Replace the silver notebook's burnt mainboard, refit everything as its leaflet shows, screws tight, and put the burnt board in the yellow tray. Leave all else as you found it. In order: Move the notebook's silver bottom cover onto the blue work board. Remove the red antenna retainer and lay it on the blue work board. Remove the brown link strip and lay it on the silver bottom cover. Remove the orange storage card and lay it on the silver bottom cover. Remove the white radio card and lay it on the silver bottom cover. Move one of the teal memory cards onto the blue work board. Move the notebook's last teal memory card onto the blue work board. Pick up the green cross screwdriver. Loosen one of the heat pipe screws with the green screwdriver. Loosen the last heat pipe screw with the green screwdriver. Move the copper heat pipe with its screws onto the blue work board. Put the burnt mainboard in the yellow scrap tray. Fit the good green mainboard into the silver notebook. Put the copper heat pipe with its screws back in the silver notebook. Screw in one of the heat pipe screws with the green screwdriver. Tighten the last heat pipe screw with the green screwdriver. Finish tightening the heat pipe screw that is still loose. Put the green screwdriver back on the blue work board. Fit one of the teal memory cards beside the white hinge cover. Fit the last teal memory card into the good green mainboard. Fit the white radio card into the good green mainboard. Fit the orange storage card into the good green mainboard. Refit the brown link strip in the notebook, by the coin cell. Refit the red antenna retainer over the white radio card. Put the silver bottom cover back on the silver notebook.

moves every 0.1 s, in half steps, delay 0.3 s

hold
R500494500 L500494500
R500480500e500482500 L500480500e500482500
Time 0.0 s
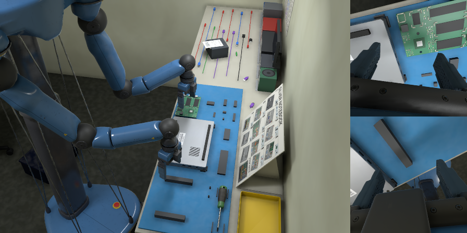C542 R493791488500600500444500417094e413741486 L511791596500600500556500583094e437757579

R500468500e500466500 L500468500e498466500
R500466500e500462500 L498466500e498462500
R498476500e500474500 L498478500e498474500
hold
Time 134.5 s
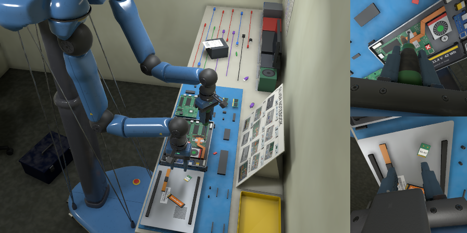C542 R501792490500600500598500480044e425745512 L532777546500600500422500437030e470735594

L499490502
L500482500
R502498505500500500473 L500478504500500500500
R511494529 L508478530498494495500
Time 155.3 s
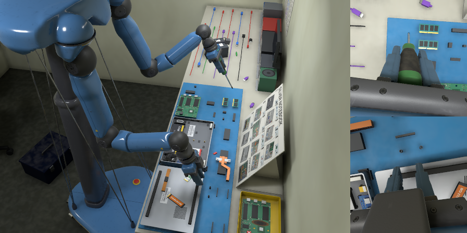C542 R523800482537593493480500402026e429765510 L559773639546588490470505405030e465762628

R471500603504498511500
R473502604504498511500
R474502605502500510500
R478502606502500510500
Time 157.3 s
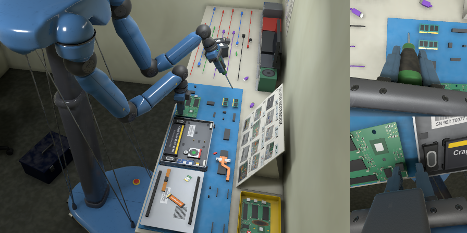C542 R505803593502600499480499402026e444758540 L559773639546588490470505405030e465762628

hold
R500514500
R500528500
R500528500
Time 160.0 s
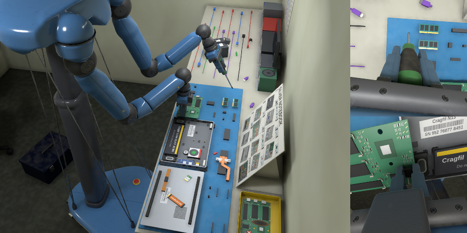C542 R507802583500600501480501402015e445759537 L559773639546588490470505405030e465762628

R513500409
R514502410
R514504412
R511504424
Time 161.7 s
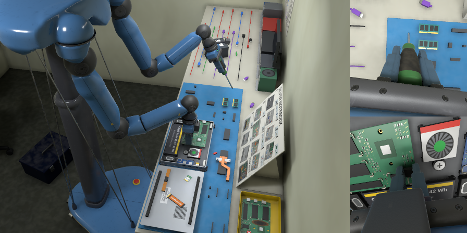C542 R513808543500600500480500402015e437764521 L559773639546588490470505405030e465762628

hold
hold
R500502500
R500506500
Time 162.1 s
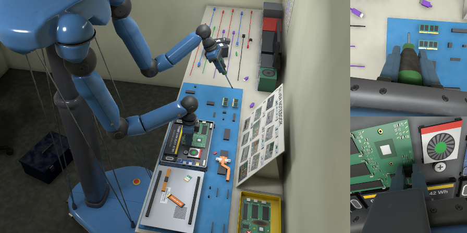C542 R513809543501600500481500402015e437764521 L559773639546588490470505405030e465762628

R500506500
hold
hold
R500496500
R500494500
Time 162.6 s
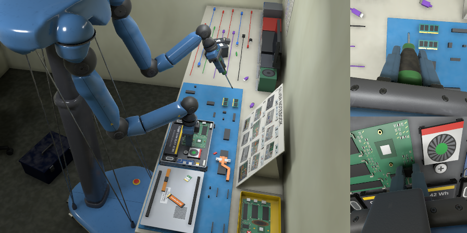C542 R513810543501600500481500402015e437764521 L559773639546588490470505405030e465762628

hold
hold
hold
B500501500
B500502498
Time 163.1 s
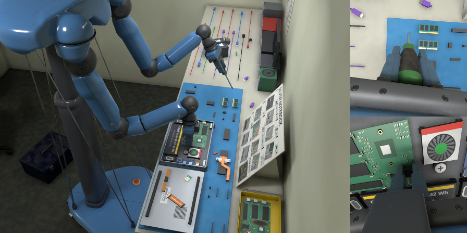C542 R513809543501600500481500402015e437764521 L559773639546588490470505405030e465762628

B500502497
R499498502
hold
hold
hold
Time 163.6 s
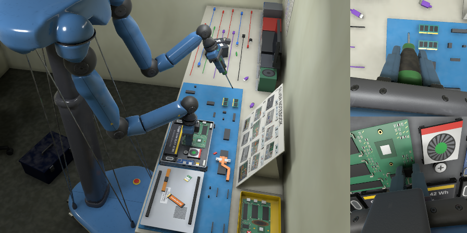C542 R513809543501600500480500402015e437764521 L560773639546588490469505405030e465762628

hold
hold
hold
hold
hold
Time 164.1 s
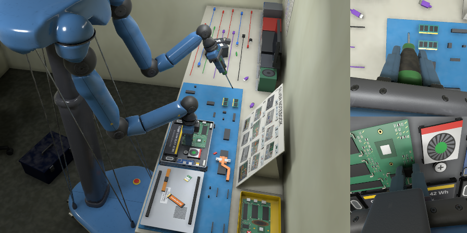C542 R513809543501600500480500402015e437764521 L559773639546588490469505405030e465762628

R501500498
hold
R498502499
R500504500
R500502500
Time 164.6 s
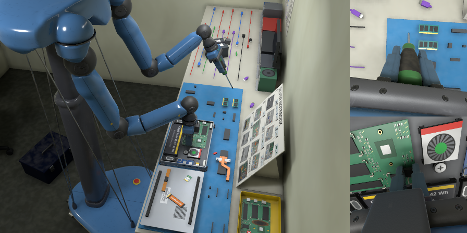C542 R513809542501600500481500402015e437764521 L559773639546588490469505405030e465762628

hold
hold
hold
hold
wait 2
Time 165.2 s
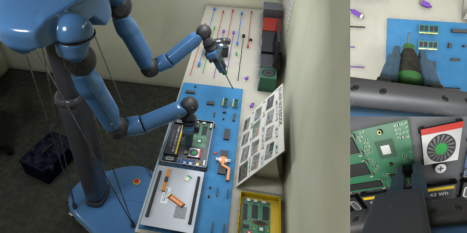C542 R513810542501600500480500402015e437764521 L559773639546588490469505405030e465762628

R500496500
R500494500
R500496500
R500500500
R500502500
R500504500
hold
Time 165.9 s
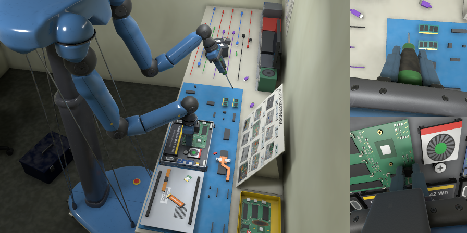C542 R513809542501600500481500402015e437764521 L559773639546588490469505405030e465762628

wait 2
R498498499
hold
R500496500
hold
R500498500
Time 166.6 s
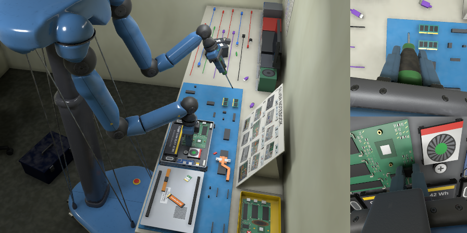C542 R513810542501600500481500402015e437764521 L559773639546588490469505405030e465762628

R500502500
hold
hold
hold
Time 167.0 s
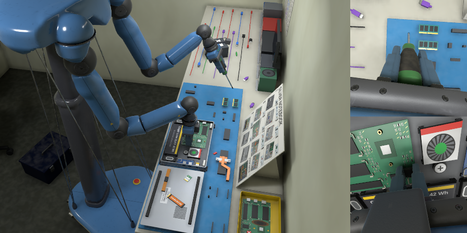C542 R513810542501600500480500402015e437764521 L559773639546588490469505405030e465762628

R499498502
R499496502
R500498500
R500502500
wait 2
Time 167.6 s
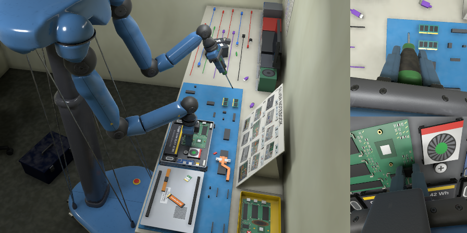C542 R513810543501600500480500402015e437764521 L560773639546588490469505405030e465762628

hold
R498496499
R498494499
R500496500
R500500500
R500502500
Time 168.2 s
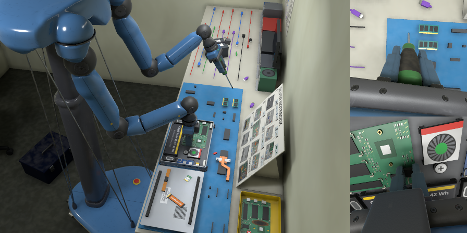C542 R513810542501600500480500402015e437764521 L559773639546588490469505405030e465762628

R500504500
hold
hold
hold
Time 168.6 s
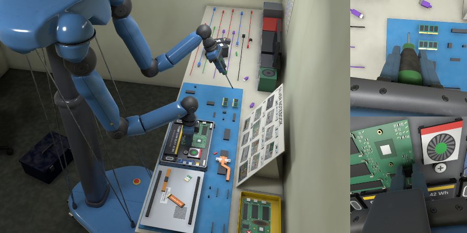C542 R513810542501600500480500402015e437764521 L559773639546588490469505405030e465762628

hold
hold
hold
hold
R500500500500500500515
R500500500500500500505
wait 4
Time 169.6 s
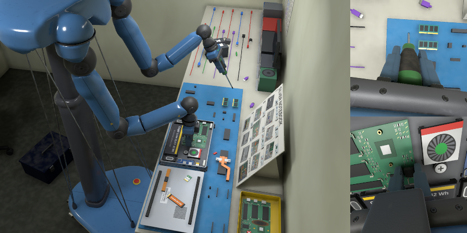C542 R513810542501600500480500402028e437764521 L559773639546588490469505405030e465762628

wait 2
R500478500
R502462496500496500496
R516468488500476500500
R529482478500454500500
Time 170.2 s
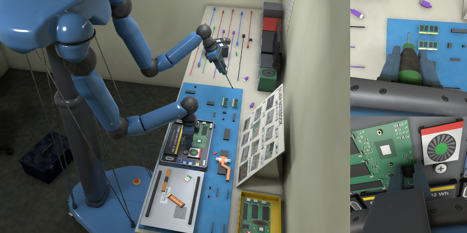C542 R513810542501600500480500402020e437764521 L559773639546588490469505405030e465762628

R543490469500444500500
R552492462500440500500
R553494460500440500500
R553494460501442498500
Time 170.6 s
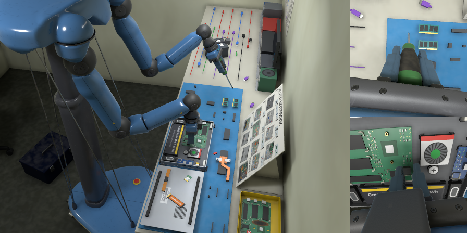C542 R517804540501600500498500400016e441763521 L559773639546588490469505405030e465762628

R553496460501442498500
R553496460501442498500
R553498460501442498500
R555498461501440498500
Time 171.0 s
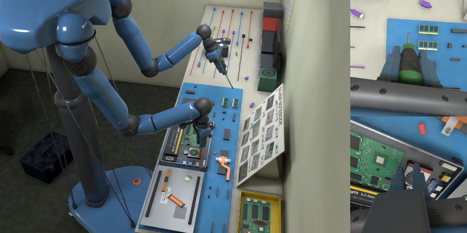C542 R530802530501600502547501412016e453758519 L560773639546588490469505405030e465762628

R555500461501440498500
R552504462502442496500
R543506469500442496500
R530506476499446497500
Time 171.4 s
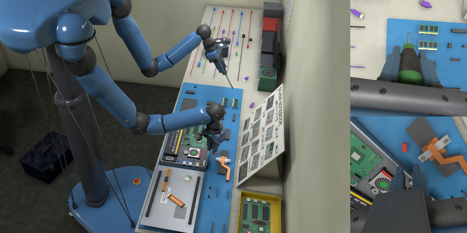C542 R542802522500600503581502441016e464753516 L559773639546588490469505405030e465762628

R516504488501466498500
R506500496
hold
hold
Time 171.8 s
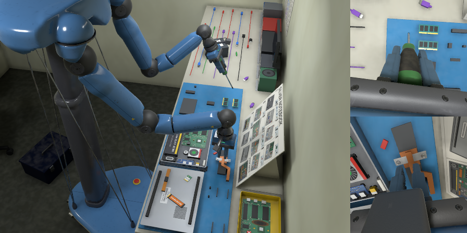C542 R550804516500600503597501475016e470749514 L560773639546588490469505405030e465762628

hold
hold
R497518501
R496536500
R497534501
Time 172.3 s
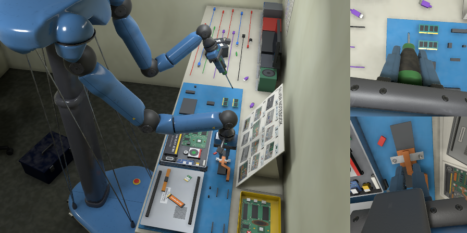C542 R551804515501600504598500480016e470748514 L559773639546588490469505405030e465762628

R500522500
R500512500
R498506499
R500502500
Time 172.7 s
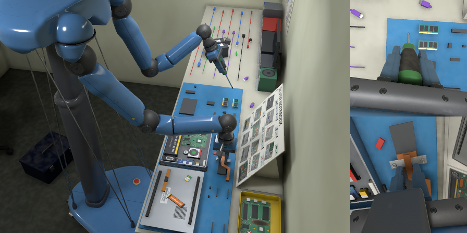C542 R550809515501600504598500480016e470749514 L559773639546588490469505405030e465762628

hold
hold
R498500499498500499493
hold
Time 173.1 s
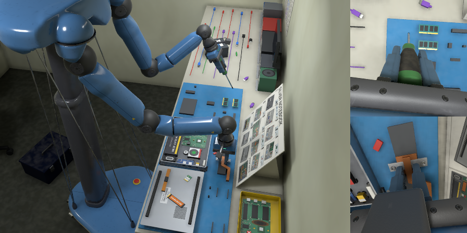C542 R550811515501600504598500480016e470748514 L559773639546588490469505405030e465762628

R499500502500500500500
R500498500
R500498500500500500497
hold
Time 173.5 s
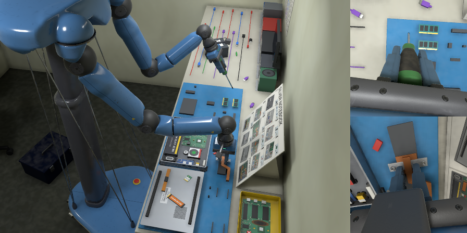C542 R550811515501600503598500480012e470749514 L559773639546588490469505405030e465762628

hold
R500494500
R500488500
R498466499
R494448504
R479456523
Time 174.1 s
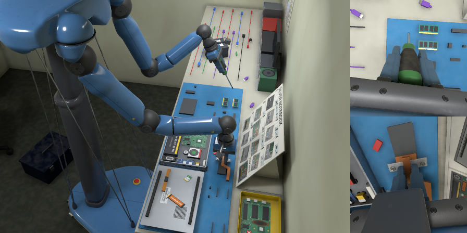C542 R550811515501600503598500480011e470749514 L560773639546588490469505405030e465762628

R459478547499500502500
R442492566497500501500
R431496576
R427500579497500501500
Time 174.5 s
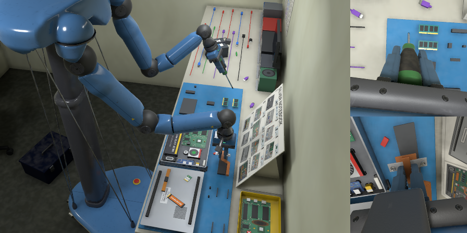C542 R547802519501600503598500480011e466751516 L560773639546588490469505405030e465762628

R431504576
R442508566497500501500
R456510550
R474520528499498502500
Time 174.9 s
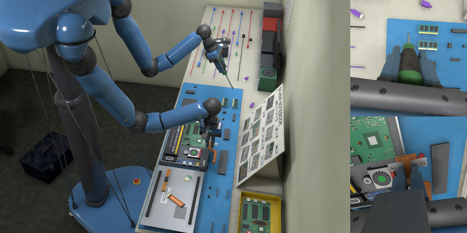C542 R533802535501600501598499480011e453758522 L559773639546588490469505405030e465762628

R492528507
R500524500
R500514500
hold
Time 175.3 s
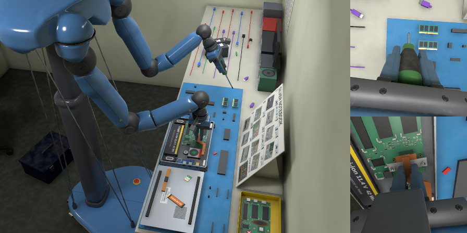C542 R525804544501600500598499481011e448760524 L559773639546588490469505405030e465762628

hold
R500498500
hold
hold
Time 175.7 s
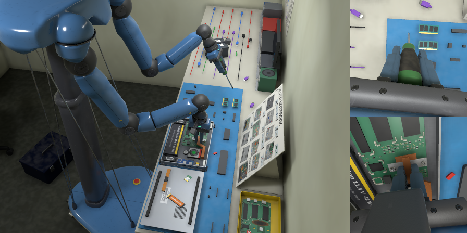C542 R525808544500600500598500481011e448760524 L560773639546588490469505405030e465762628

hold
R501498498
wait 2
R498500499
hold
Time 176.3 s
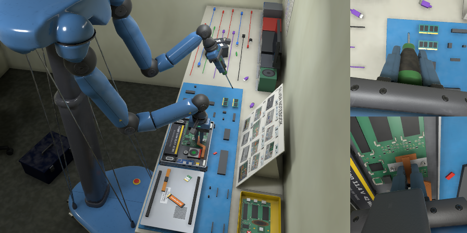C542 R525808544500600500598500481011e448760524 L560773639546588490469505405030e465762628

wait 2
R500504500500502500500
R500510500
R498510499
R498506499
hold
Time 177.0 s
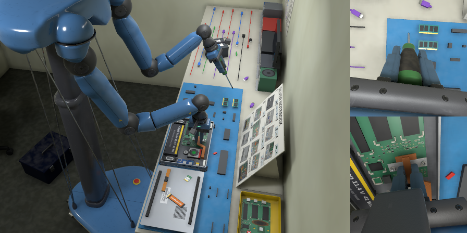C542 R525808544500600500598500480011e448760524 L559773639546588490469505405030e465762628

hold
hold
hold
hold
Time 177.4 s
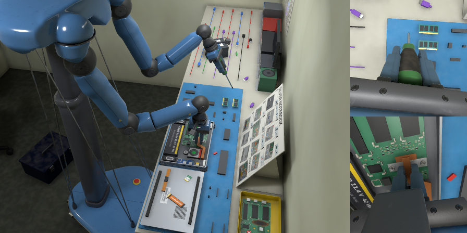C542 R525810544500600500598500480011e448760524 L559773639546588490469505405030e465762628

hold
R499502502
hold
hold
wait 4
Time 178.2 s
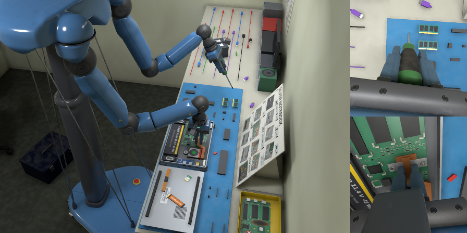C542 R525810544500600500598500480011e448760524 L559773639546588490469505405030e465762628

hold
R499500497500500500505
hold
hold
R500500500
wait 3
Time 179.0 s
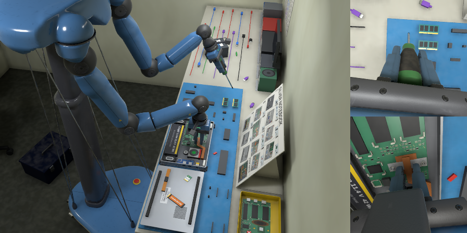C542 R525810544500600500598500480016e448760524 L559773639546588490469505405030e465762628

R500496500 L500494500
R500484500e500484500 L500482500e500484500
R500468500e500466500 L500466500e500466500
R498454499e500456500 L498454499e500456500
R498446499e502456501 L498446499e504456502
R498450499e502458501 L498448499e504456502
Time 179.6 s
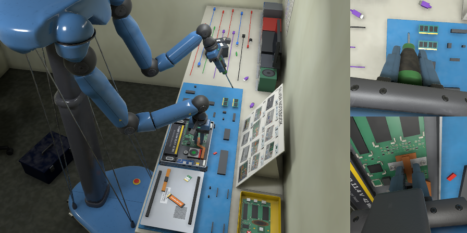C542 R525809544500600500598500480016e448759524 L560772639546588490469505405030e466760628

R500458500e500458500 L500458500e500458500
R500458500e500458500 L500460500e500458500
R500458500e500458500 L500460500e500458500
R500468500e500458500 L500466500e496460500
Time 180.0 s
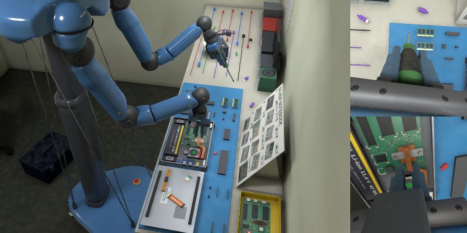C542 R525798544500600500598500480016e448749524 L559761639546588490469505405030e466751628

R497484501e500472500 Le494474499
R497496501 L497496501
hold
hold
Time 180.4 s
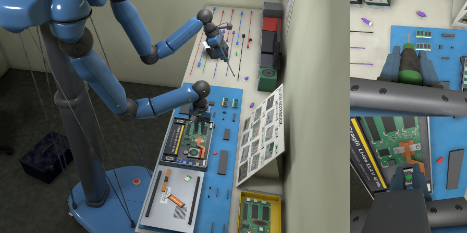C542 R525790544500600500598500480016e448740524 L560753639546588490469505405030e466741628

hold
R489494471500500500528 L487506470505506504500
R476492441 L470514439509514510500
R463494420 L460518414512516512500
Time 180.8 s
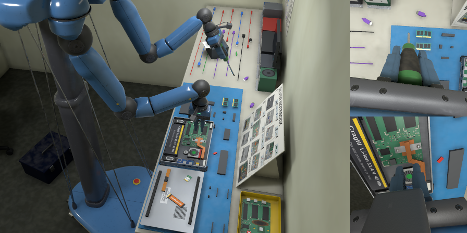C542 R525789544500600500598500480016e448739524 L559752639546588490469505405030e465740628

R459498410 L455518403510518511500
R459500405 L453522400510518513500
R461502406 L456524402507516514500
R462504409 L458524402507516514500
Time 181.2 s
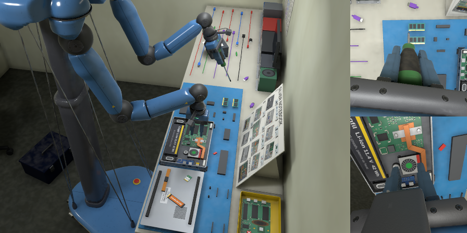C542 R520788534500600500598500480038e442741520 L555755628540591492462509408030e462742624

R462506409 L457524404508518512500
R460508408 L456524403507518514500
R460510408 L455522401507518514500
R467512422 L455520399505518513500
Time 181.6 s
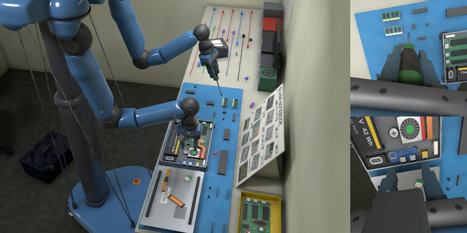C542 R511789513500600500598500480044e433744515 L545760606530595494449511414030e458743618

R476512441 L455522401505518513500
R486508467 L456522403505518513500
L458522402503518512500
L458524402502518514500
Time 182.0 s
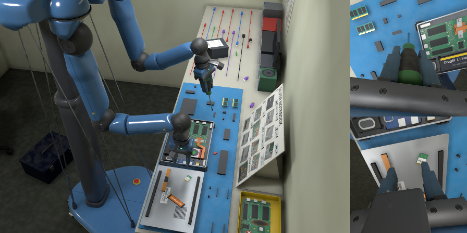C542 R503791494500600500598500480044e427745512 L535766584520598496437510423030e456743613

L457524406502518514500
L462520417502518514500
L471514437502516514500
L484508467500510509500
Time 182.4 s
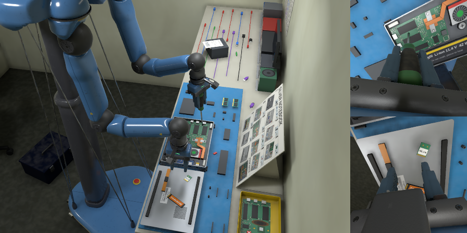C542 R502792489500600500598500480044e426745512 L524772560508600499425505434030e459741604

L496502489
hold
hold
hold
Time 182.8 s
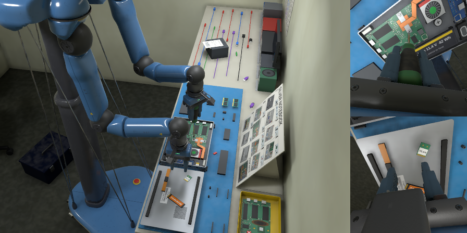C542 R502792489500600500598500480044e426745512 L519775549500600500419500441030e461739599

L500498500
L500500500
L500506500
L499510502
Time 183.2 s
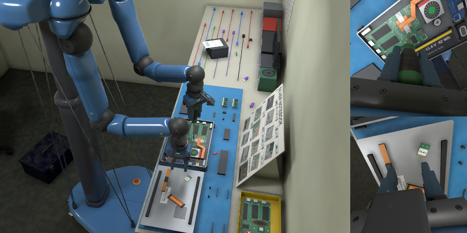C542 R502792490500600500598500480044e426745512 L519775549500600500419500442030e461739599

L499512502
L500508500500528500500
L500504500500574500500
L500504500500606500500
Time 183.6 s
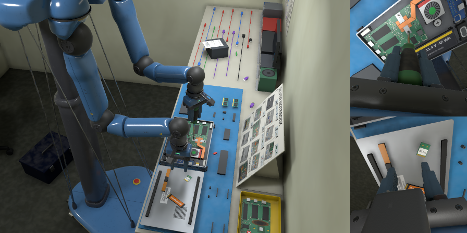C542 R502792489500600500598500480044e426745512 L519776549500600500419500442030e461739600

L502504501500618500500
L502506501500620500500
L502504501500620500500
L503504499500618500500
